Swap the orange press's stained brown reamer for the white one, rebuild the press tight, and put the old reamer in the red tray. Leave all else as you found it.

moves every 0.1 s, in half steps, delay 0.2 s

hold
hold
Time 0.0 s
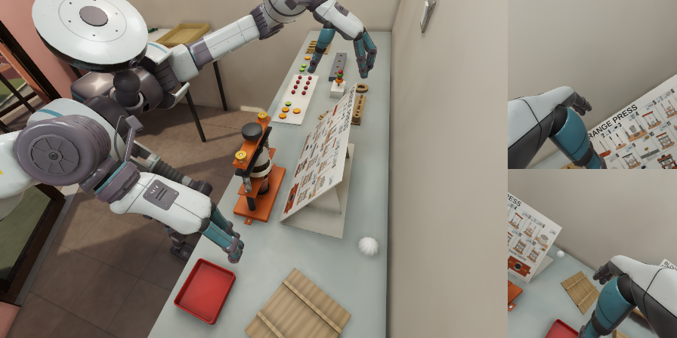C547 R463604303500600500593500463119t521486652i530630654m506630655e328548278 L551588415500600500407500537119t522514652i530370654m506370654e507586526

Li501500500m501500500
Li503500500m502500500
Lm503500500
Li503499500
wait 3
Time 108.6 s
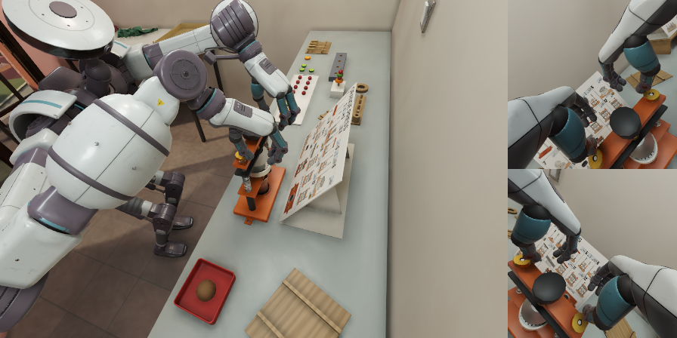C547 R488606354500600500599500490032t521539651i534591655m509591654e384589279 L501607389500600500421500561032t523461651i534408654m509409655e466588516

R495500540t502492501 L512502540t500511501
R511502536t505497501 L528504528t497507501
R522502525t507501500 L535502509t495503501e498496508
R534502513t507504500e529488514 L537500493t494498500
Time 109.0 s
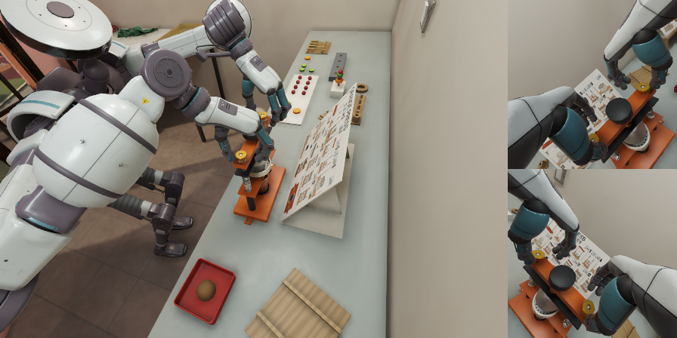C547 R484606361501600500600499491050t514521653i534591655m509591654e386589280 L499607397500600500420500561051t530480654i534408654m509409655e465589523

R537502500t506507499 L530500479t494494500
R536502483t503509499 L523502469t496489499
R525504467t500510499 L508502461t500487499
R511502457t497508499 L489502458t504486499
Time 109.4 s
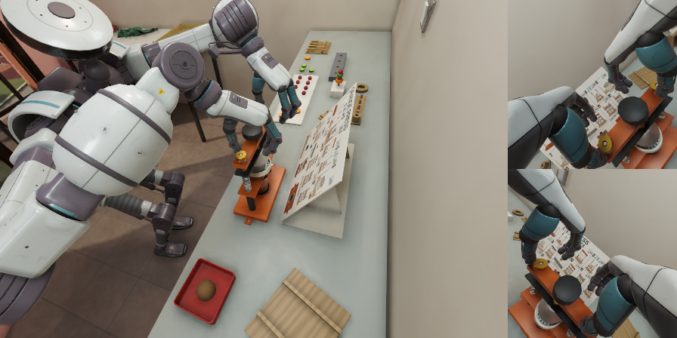C547 R490606363500600500600500491052t525519653i534591655m509591654e391587282 L506607396499600500421500561058t519487654i534408654m509409655e465588519

R491500456t493505500 L472500466t508489499
R474500464t491500500 L458500478t512494500
R462500480t491494501 L455500496t512502501
R459502497t493490502 L460502516t509509502
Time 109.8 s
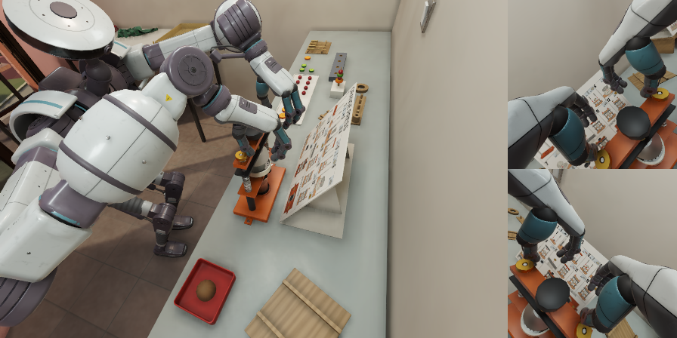C547 R492606356500600500600500490036t526535652i534591655m509591654e387589280 L505607390499600500421500561036t516465651i534408654m509409655e466588515

R465502515t497486502 L477502531t504511503
R475502531t500486502 L494500540t500511502
R488500530t503490501 L504500532t496509501e494500530
Rt504495501 L506502518t493506500e496494515
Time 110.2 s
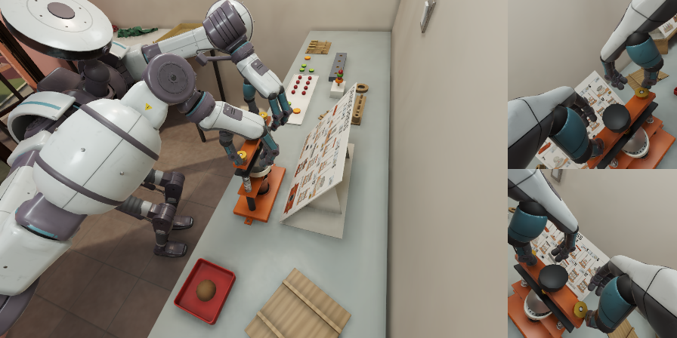C547 R484606356501600500600499491044t515527653i534591655m509591654e383590279 L498607393500600500421500561042t530470653i534408654m509409655e465589520

R501502502t504498500 Lt492503500e498498506
Rt503503500 L501500498t494501500
Rt502505499 Lt496499500
Lt497498500
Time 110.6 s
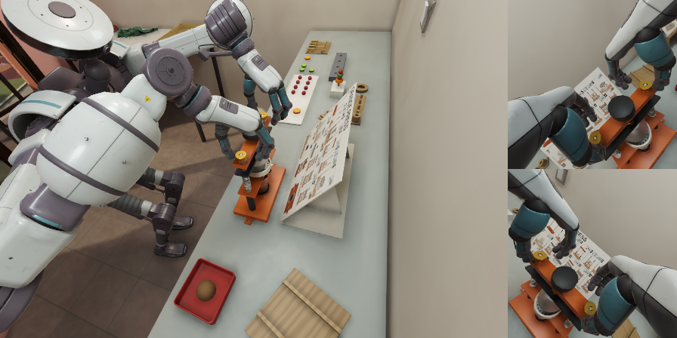C547 R483606360500600500600500491051t520520654i534591655m509591654e385589279 L499607397500600500420500560050t523479654i534408654m509409655e465588522

R501498502t500504499 L504500501t498497500
R509498515t500504500 L515500506t499496500
R519500524t500504500e526484513 L528500512t499496499
R530502520t501505500e527484514 L538502506t499494499
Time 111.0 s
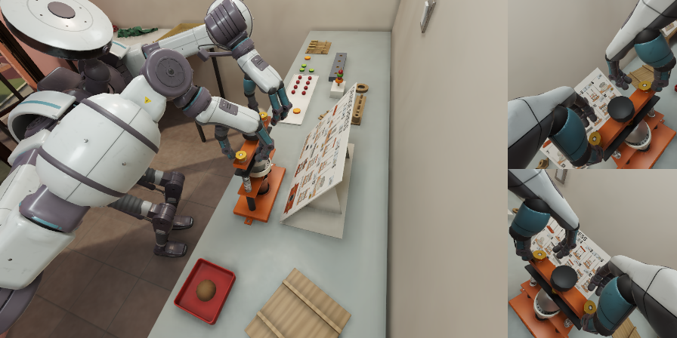C547 R483606360500600500600500491049t521522653i534591655m509591654e386589280 L499607397500600500421500561051t520480654i534408654m509409655e465588522

R538502512t503508500e526494511 L539502492t498491499
R541504492t502511499 L530504473t501492499
R534502474t500511499 L516504463t503491499
R516500463t498507499 L496500460t504494499
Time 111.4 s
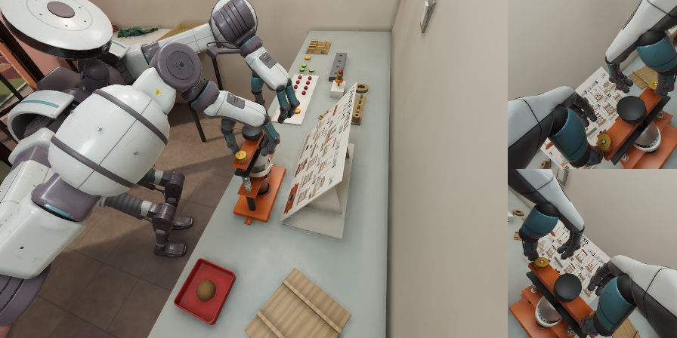C547 R489606364500600500600500491051t524520654i534591655m509591654e391587282 L505607397500600500420500561049t518478653i534408654m509409655e465589520

R498498460t493505499 L477498463t506496500
R481500464t492500499 L465500476t506501501
R468502473t492495500 L459502491t507505502e498494506
R463502490t494491501 L462502511t506509502
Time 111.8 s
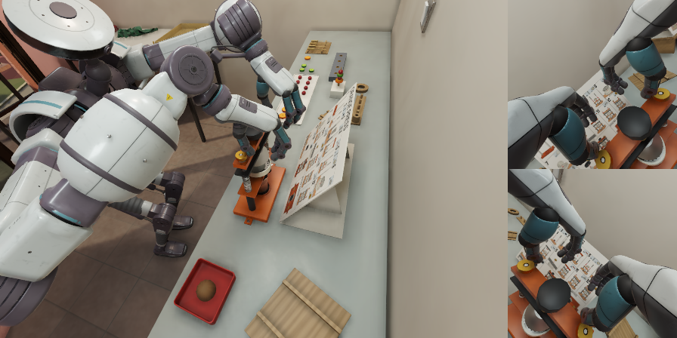C547 R492606357500600500600500490037t524534652i534591655m509591654e388589280 L505607390499600500421499561038t519466651i534408654m509409655e466588514

R462498511t497490502 L468500527t503512502
R464496526t500490502e486490496 L480500542t499513502
R470498535500496500500t502493501 L491500549500496500500t498510501
R477498525500486500500t504497500 L492500537500486500500t495507500
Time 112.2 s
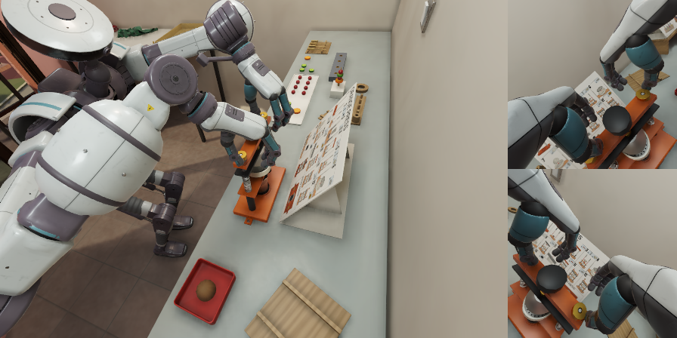C547 R484606355500600500600500491044t516527653i534591655m509591654e382589278 L498607392500600500421500561043t527472653i534408654m509409655e465588519

R481502507499474502500t504501500 L489500518499474502500t496501500
R488500497499468502500 L491498502500468500500t497497500
R497498497502466501500 L495498497502466501500t498496500
R500498500502470501500 L499500498502470501500
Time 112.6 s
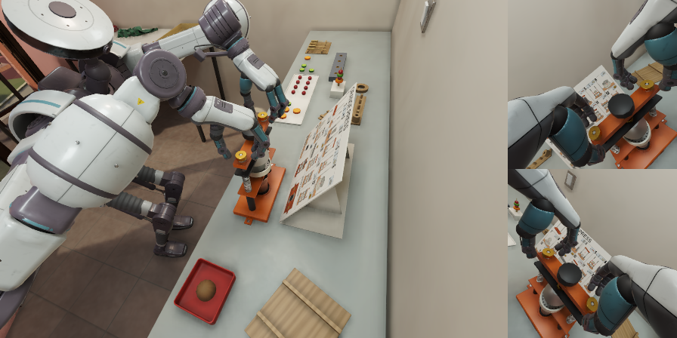C547 R480606360500600499600500504048t521523653i534591655m509591654e380590277 L496607399500600499413500549051t522479654i534408654m509409655e464586523

R502500501500478500500 L502500501500478500500
hold
R500500500
hold
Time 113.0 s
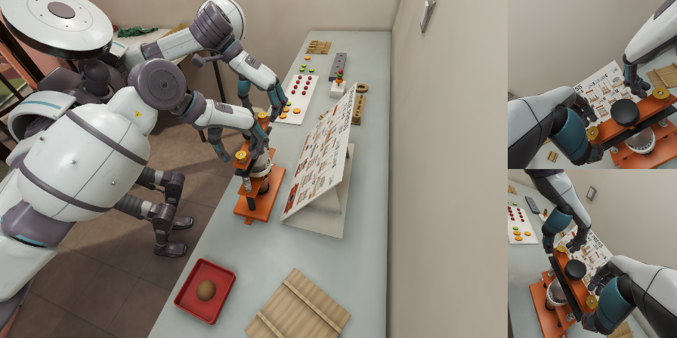C547 R479606360500600499597500524047t521524653i534591655m509591654e378591277 L496607399500600499405500532047t521476654i534408654m509409655e465584519

hold
Rt500504500i500497500m500497501 Lt500495500i500502501m500504500
Rt500505500i500495500m500496501 Lt500494500i500504501m500506500
Rt500505500m500495500 Li500504500
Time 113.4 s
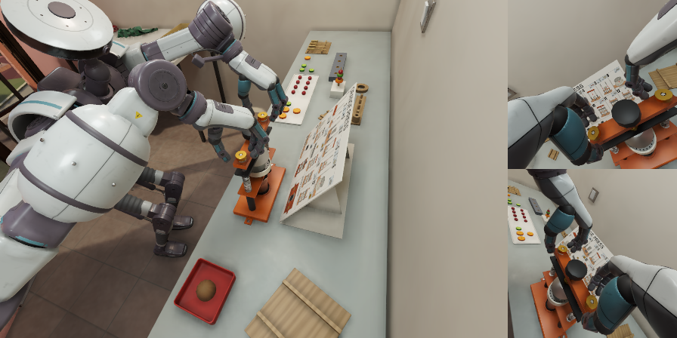C547 R479606360500600500597500523047t521524653i534591655m509591654e378592277 L496607399500600500405500532047t521476654i534408654m509409655e465584519

Rt500505500i500495500m500494500 Lt500494500i500506500m500506500
Rt500504500i500495500m500494500 Lt500495500i500506500m500506500
Rt500504500i500495500m500495500 Lt500494500i500505500m500506500
Rt500504500i500495500m500494500 Lt500495500i500506500m500506500
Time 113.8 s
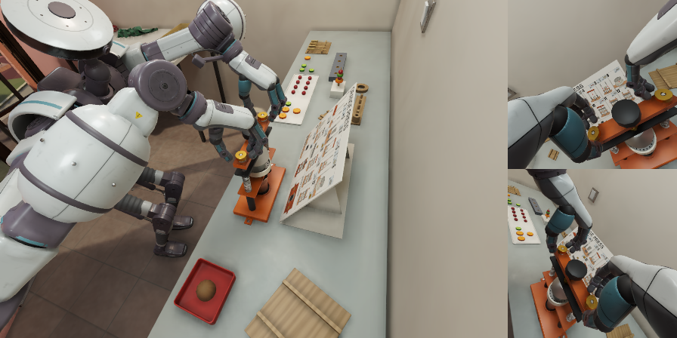C547 R479606360500600500597500523034t522530653i534585655m509585655e378592277 L496607399500600500405500532034t521469654i534414655m509416655e465584519

Rt500505500i500495500m500494500 Lt500494500i500506500m500506500
Rt500505500i500495500m500495500 Lt500499500i500506500m500506500
Rt500505500i500495500m500500499 Lt500500499i500506499m500501499
Rt500505498i500498499m499496498 Lt500492498i500503499m500504498
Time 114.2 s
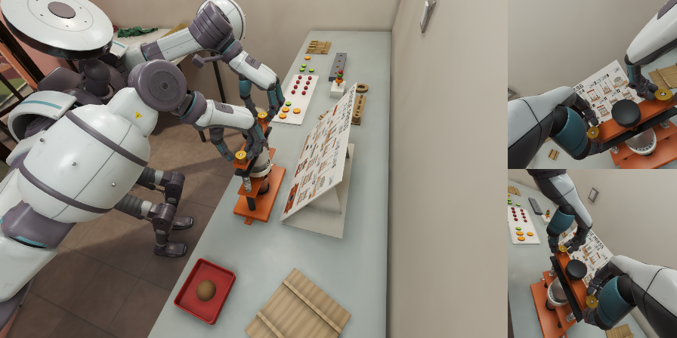C547 R479606360500600500597500523024t522535654i534579655m509579655e378592277 L496607399500600500405500532023t521465654i534421655m509422655e465584519

Rt501516495i499493497m499491496 Lt501480494i499507497m500508496
Rt502521493i498491497m499488496 Lt503470491i498511496m500513495
Rt502520494 L500500500500498500500t502476493i498509497m500511496
R500500500500502500500 L500500500500502500500
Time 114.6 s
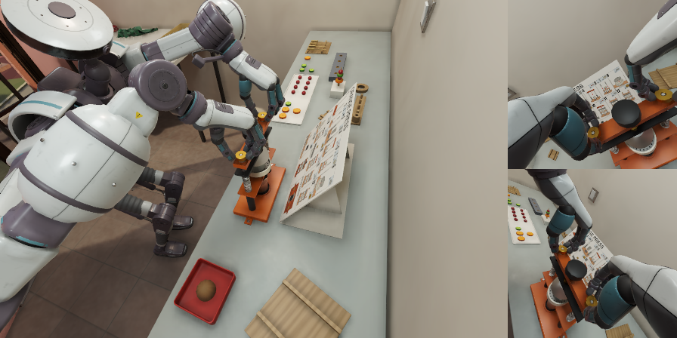C547 R479606360500600500597500523021t522537653i534578654m509578654e378592277 L496607399500600500405500532021t521464653i534423654m509423655e465584519

R500500500500510500500i499491497 L500500500500512500500e498498508
R500500500500522500500t501519494 L500500500500522500500i499510497
R500500500500530500500 L500500500500530500500
R500500500500536500500 L500500500500536500500t501476492m499511495
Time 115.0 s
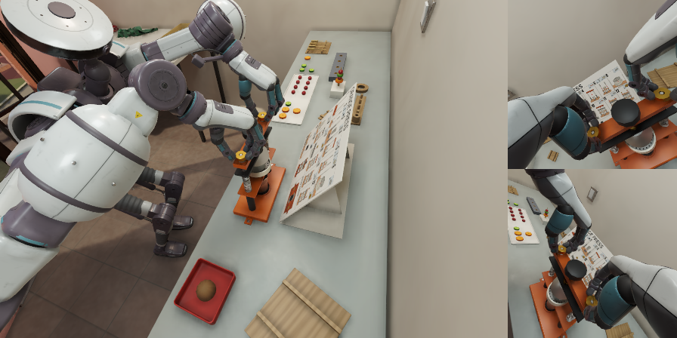C547 R479606360500600500598500518020t521537653i534577654m509578655e379591277 L496607399500600500407500537020t522463653i533423654m510423655e465584521

R500500500500538500500t504522493i498491497m499487495e518482509 L500500500500538500500t501473491i498512496m499512494
R500500500500538500500t505525492i498490497m499486494 L498500499499538502500t501470490i497514496m499513494
R499500498499540502500t506528491i498489497m499485494 L498500499499540502500t501469489i497515495m499514494
R499500498499540502500m499484493 L499500498500540500500
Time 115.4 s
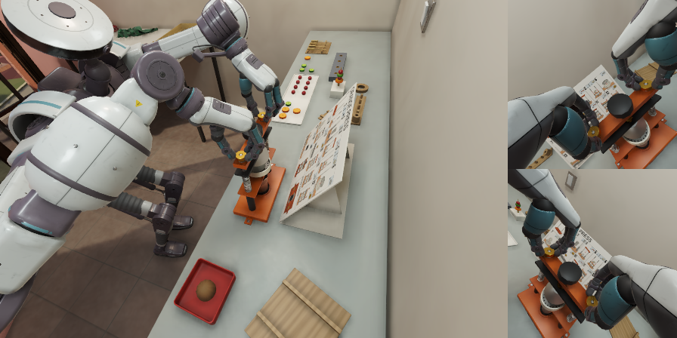C547 R480606360501600500600499492020t520537653i534576654m509578655e382589278 L496607399500600500420500560019t523463653i534422655m509424654e464589525

R499500498498540499500i498489496 L499500498500540500500e499518510
R499500498498540499500 L499500498500538500500
R499500498499538502500 L497500497500538500500
R499500498499536502500 L497500497499538502500t498471490i498517495m499511495
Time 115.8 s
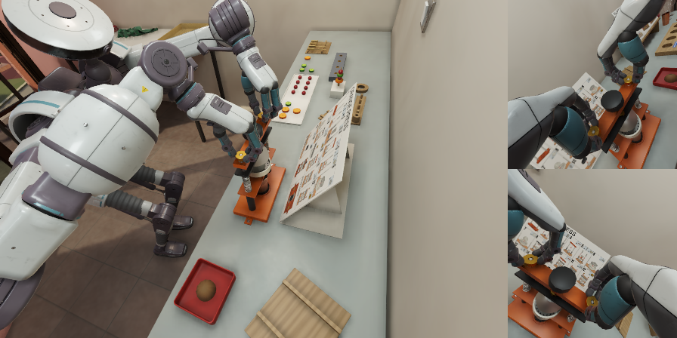C547 R480606360501600500593499463019t519538653i534575654m509579655e389586281 L496607399500600500441500581018t524462653i533421655m509426654e464593527

R497500497498534499500 L497500497499534502500
R497500497498526499500t509527490i498491497e520486511 L496500499500524500500
L494500498500512500500
R497498497499504502500
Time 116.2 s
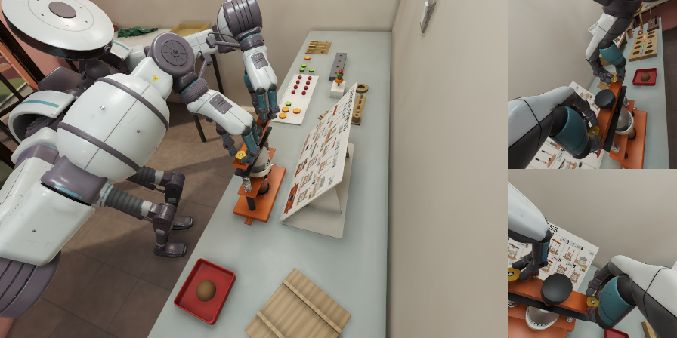C547 R480606360501600500581499441018t517539652i534574653m509579655e394583284 L496607399500600500463500593018t525462653i533421655m508427654e465597526

hold
Rt511526491 L497500497t496472490i498518494
hold
hold
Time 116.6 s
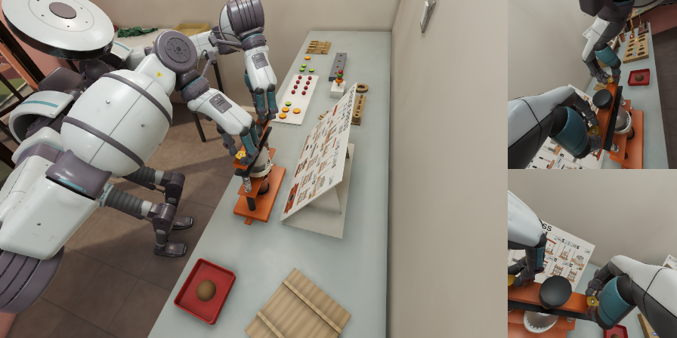C547 R480606360500600500579500438017t517539652i534575654m508579655e395583285 L496607399500600499466501594017t525461653i534421655m508426654e465598526

R499498498500494500500t505513497i498495499m500491497 L497498497502494501500t497486496i498509498m500505498
R499498498500486500500t499500500i500499500m500499500 L497496497500486500500t501500500i499499500m500501500
R497498497500486500500t499500500i500501500m500501500 L497498497500486500500t500501500m500499500e497484505
R497500497500490500500t499500500 L497500497500490500500i499498500
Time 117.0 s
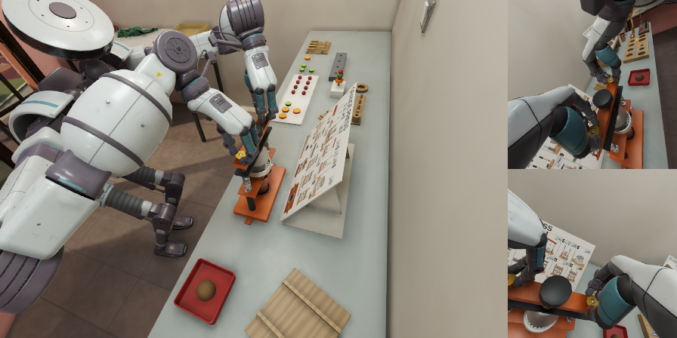C547 R480606360500600500581500441018t518539652i534575654m508579655e394583284 L496607399500600500463500593018t525462653i535421655m508426654e465597526

R499500498500494500500t499500499i500501499m500501499 L497500497500494500500t500500499m500499500
Rt499500499 Li500498500
Rt499496499i500504499m500505499 Lt501503500i500495500m500495500
R498500499502496501500t502491500i499510500m500508500 L498500499500496500500t499507500i500493500m501489500
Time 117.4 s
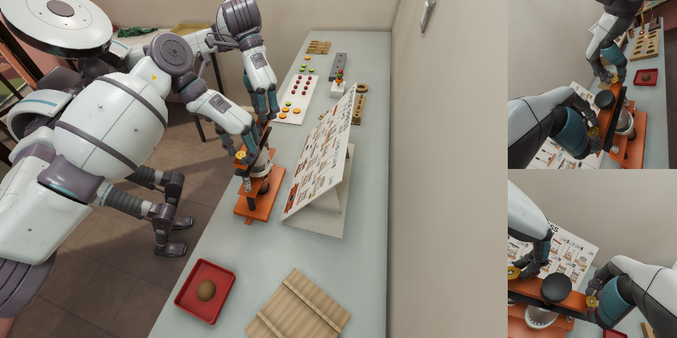C547 R479605360500600499584500446022t518537652i535578654m508581655e392583283 L496607399500600500457500590023t524464653i534419655m508424655e464595526

R498498499500484500500t503486501i500515501m500510500 L498498499500484500500t498512500i500492499m501483499
R500500500500472500500t503491501i499510501 L500498500500472500500t497510500i500493500m501488500
R500500500500466500500 L500500500500466500500t498505500i500496500m501494500
R501500498502464499500 L500500500500464500500i500498500
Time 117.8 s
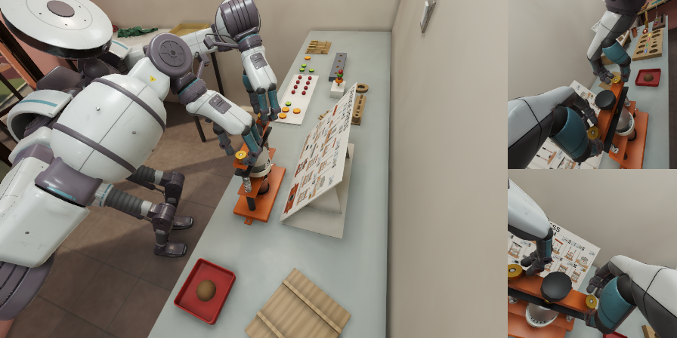C547 R479605360500600499588500453043t520526653i535589654m509589654e390585282 L496607399500600500450500587041t523473653i534412655m508411654e464594527

R500500500502464499500 L500500500501464498500m500501500
R498502499500464500500t501501500 L498500499501464498500
R500500500500464500500 L500500500502464501500e499470487
R501500498502464499500 L500500500502466501500
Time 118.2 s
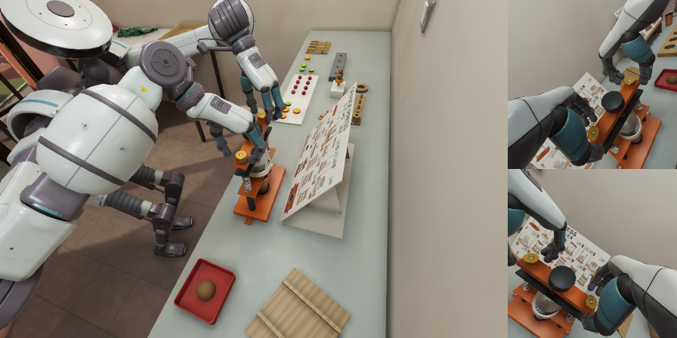C547 R479606360500600499598500478047t520524653i534591654m509591654e384588279 L496607399500600499429500570047t522476653i534409655m509408654e464590526

R501500498502466499500 L501500498500466500500
R501502498502466501500 L500502500500466500500
R500500500502464501500 L500500500501464498500
R500500500502466501500 L500500500501466498500
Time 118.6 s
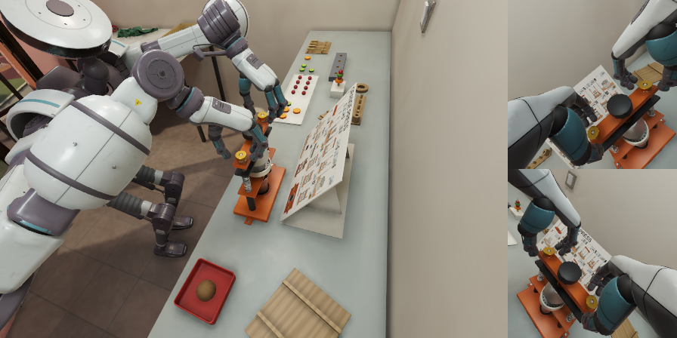C547 R479606360500600499600500505046t521525653i534591654m509591654e380590277 L495607399499600499413500549047t522476653i534408655m509409654e464585522

R501500498501480498500 L500500500502480501500t499500500
L500500500
L500500500
hold
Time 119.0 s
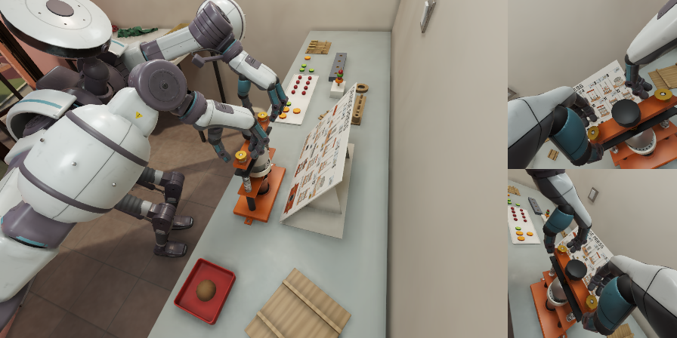C547 R479606359501600500597499524046t521525653i534591654m509591654e378592277 L496607399500600500405500531047t522476653i534408655m509409654e465583519

Lt500498500i500502500m500501500
Lt500495500i500506500m500504500
Lt500495500m500504500
Lt500495500i500506500m500504500
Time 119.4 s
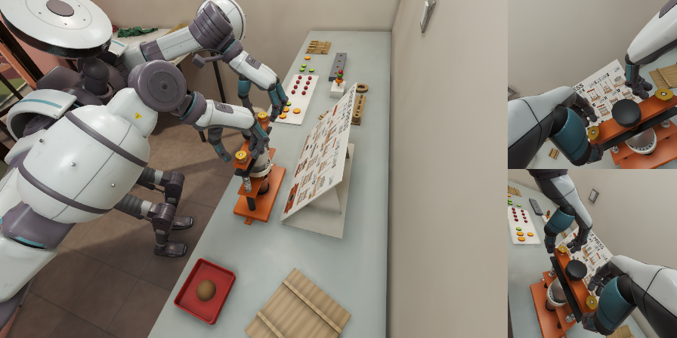C547 R479606360501600500597499524046t521525653i534591654m509591654e378592277 L496607399500600500405500531045t521475653i534409655m509409654e465583519

Lt500496500i500506500m500504500
Lt500496500i500506500m500504500
Lt500496500i500506500m500504500
Lt500495500i500506500m500504500
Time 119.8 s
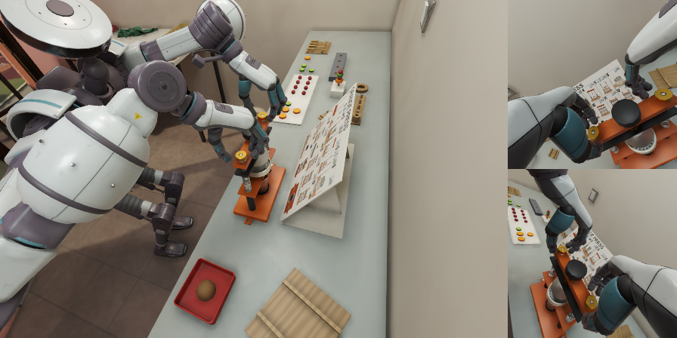C547 R479606360501600500597499524046t521525653i534591654m509591654e378592277 L496607399500600500405500531033t521469653i534417655m509415654e465583519

Lt500495500i500506500m500504500
Lt500495500i500501500m500504501
Lt500500499m500504500
Lm500505500
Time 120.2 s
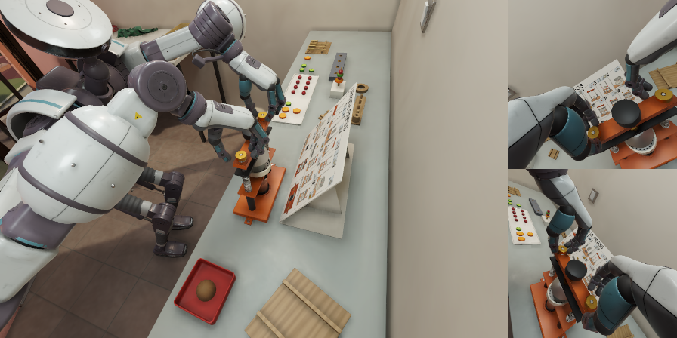C547 R479606360501600500597499524046t521525653i534591654m509591654e378592277 L496607399500600500405500531024t522465654i534422656m509420654e465583519

Lm500506499
Lt500495499i499505498m500502499
Lt501484497i498510497m500506497
Lt502474493i498514496m500510495
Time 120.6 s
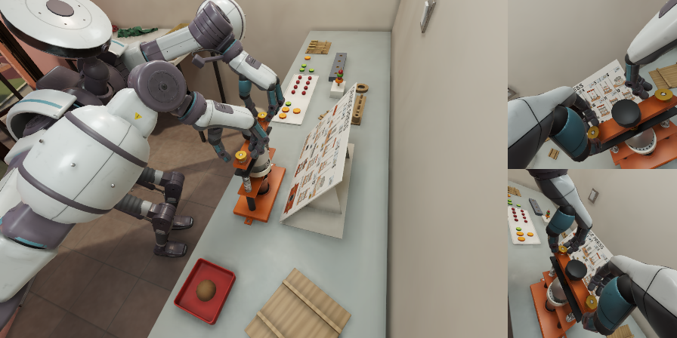C547 R480606360501600500597499524046t521525653i534591654m509591654e378592277 L496607399500600500405500531023t521465653i534421655m509424655e465583519

hold
R500500500499508502500 L500500500500508500500t503476492i498514496m499511495
R500500500499516502500 L500500500500516500500t503476492i497515495m499512495
R501500502500526500500 L500500500500526500500t503475491
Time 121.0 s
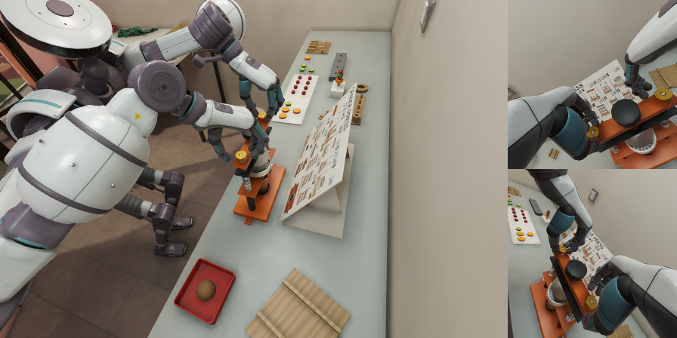C547 R479606360501600500597499523046t521525653i534591654m509591654e378591277 L495607399500600500405500532019t521462653i534423655m509424654e465583519

R500500500500534500500 L500500500500534500500
R500500500500538500500 L500500500498538499500t501473491i497516495m500512495
R500500500500538500500 L500500500498538499500
R499502502498538499500 L499500498500538500500t498473490e498514514
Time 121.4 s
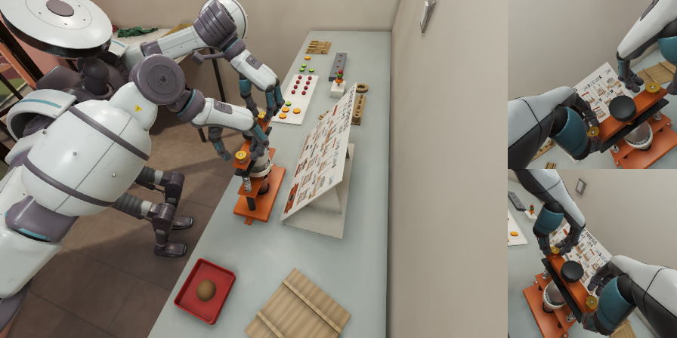C547 R479606360500600500600500502046t521525653i534591654m508591654e381590278 L496607399500600500414500551017t525462653i534423655m508425654e464587523

R500502500498538499500 L499500498500540500500t496473490i498517494
R500500500500538500500e527480514 L499500498500540500500
R500500500499538502500 L499500498499540502500
R498498499498538501500 L497500497499540502500
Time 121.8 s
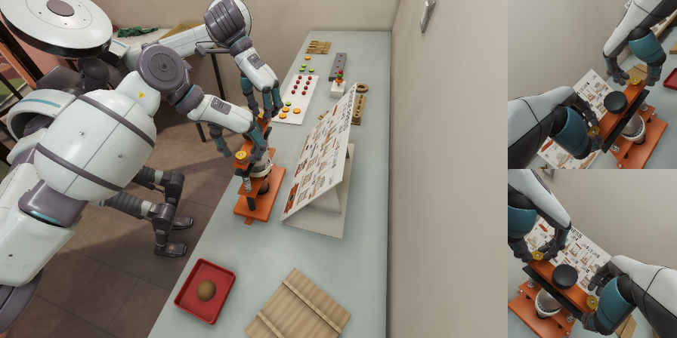C547 R480606360501600501596500473046t521525653i534591654m508591654e386588280 L496607399500600500432500573017t527461653i534422655m509426654e464591526

R498500499498538501500 L497500497500540500500t493473490m500509495
R499500502498534499500 L497500497500538500500
R500500500498528499500 L495500497500532500500
R498500499499516502500 L495498497499520502500t491474490m500508496
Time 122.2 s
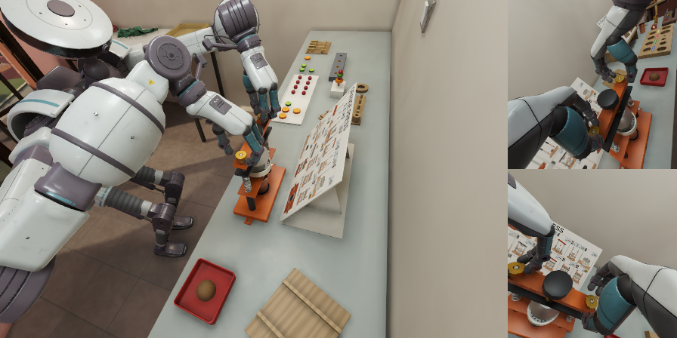C547 R480606360500600500585500447046t521525653i534591654m508591654e393585283 L496607399500600500455500589016t528461653i535422655m508427653e465596526

R498500499499506502500
L495498497500504500500t489474490
hold
hold
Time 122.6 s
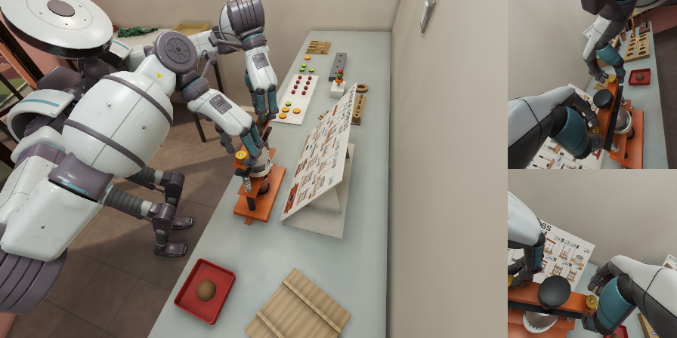C547 R480606360500600500579500438046t521525653i534591654m508591654e396584285 L496607399500600500465500594016t528461653i535422655m508427653e465597525

R498498499500492500500t500496500i500504500m501504500 L495498497500496500500t494487496i498509497m500504498
R498498499500486500500t500492500i500507500m501508500 L495496497500488500500t501500500i500501500m500501500e498488506
R499498498500486500500t500489500i500510500m500510500e486502492 L495498497500488500500t500501500i500499500m500499500
R499500498500488500500t500488500i500511500m500511500 L495498497500492500500
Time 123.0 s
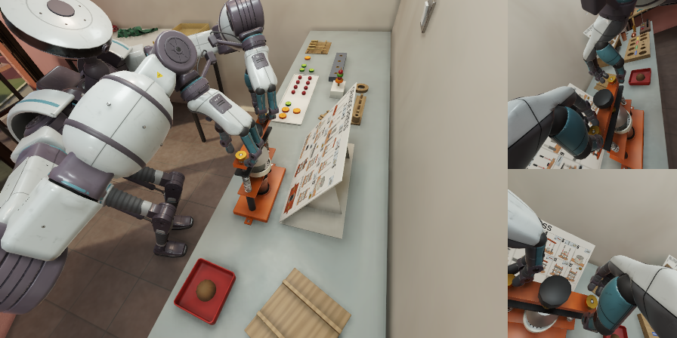C547 R480606360500600500581500441049t521524653i534593654m509593654e395585284 L496607399500600500461500592017t528462653i534422655m508427653e465596526

Rt500489500i500510500m500510500 L494500498t499500500i500499500m500499500
L496500499i500498500m500499500
Lt500504500i500494500m500494500
R500496500 L497496497t496509500i499491499m501487500
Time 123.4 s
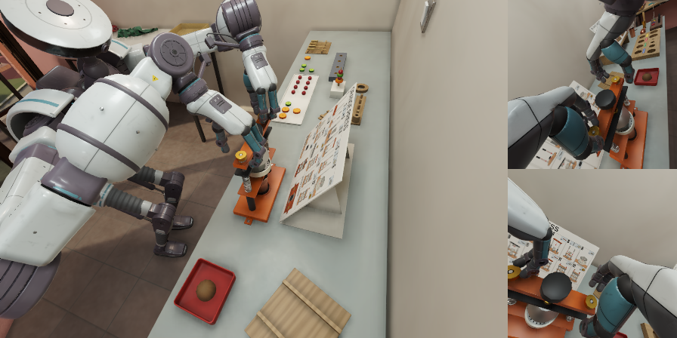C547 R479606360500600499585500447076t521510653i534606654m509606654e393585283 L496607399500600500457500590021t528464653i535420655m508425654e464595526

R500486500501502498500 L496488499500502500500t494513500i499490500m502482500
R498476499501504498500 L498476499500504500500t494513500i499490500m502483500
R499462502500506500500 L499458502500506500500t497511500i500490500m501488501
R498448499499510502500 L500442506500508500500t498511500i500490500m500491501
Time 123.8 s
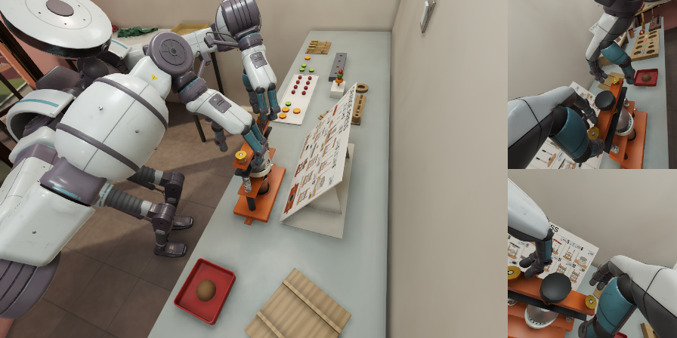C547 R479604359501600500584499446080t521508653i534607654m509608654e394584284 L495605399500600500458500591043t524473653i534411655m509411654e465594526

R486434484500510500500e497468505 L499430527t499511500i500490499m500492500
R467428468500504500500 L496430553500496500500t499512500i500489500m500490500
R445440448500492500500 L494444577500482500500t500508500e478464560
R433462434500482500500 L493462589500470500500t500504500i500495500
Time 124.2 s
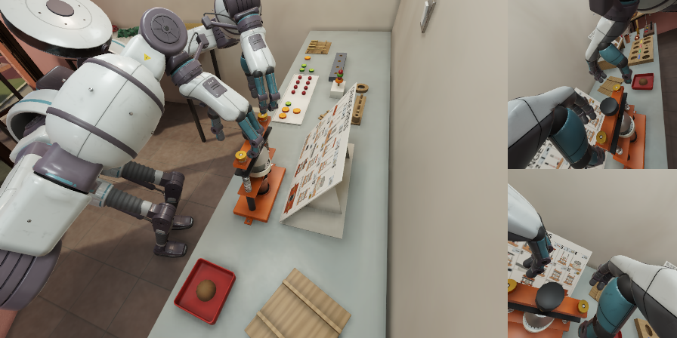C547 R478592357500600500581500441080t521508653i534608654m509608654e393579284 L496592402500600500461500592068t522487653i534398655m509398654e463588528

R426474427500476500500 L493474595502464501500
R426482427499476502500 L494480594501462502500
R432482430499476502500 L496478592499464502500
R438482436500478500500 L497480590500466500500e464482567
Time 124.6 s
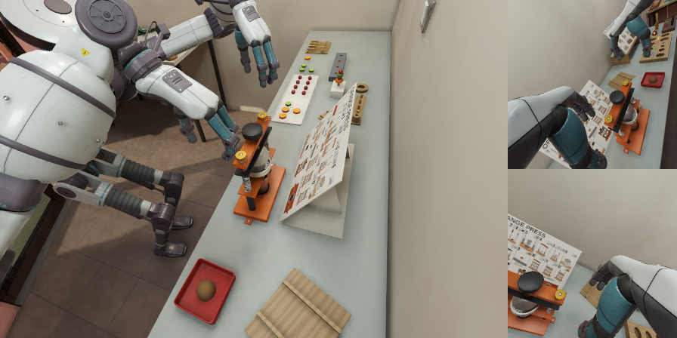C547 R463584343501600500588499453080t521508653i534608654m509608654e372584276 L494584422500600500442500581080t521493653i534392655m509392655e457583544

R451484452502484501500 L497484574502472501500e470482550
R466490466502490501500 L497488551502480501500e479488534
R486496482 L500496525502490501500e490494516
R498500491499498502500 L502500507e497496503
